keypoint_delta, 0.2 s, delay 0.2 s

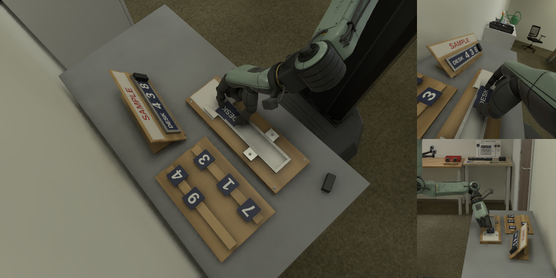R 5 616 328, -30 92 -24, -65 -1 76, 29, tips 20 24 148, 20 91 150, 8 54 76, -14 52 68. Base. Camera 1457, -8 92 37, 100 9 0

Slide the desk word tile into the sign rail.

R523501472499500503505501496t500500500i500499500m500500505r501498504 B500500500
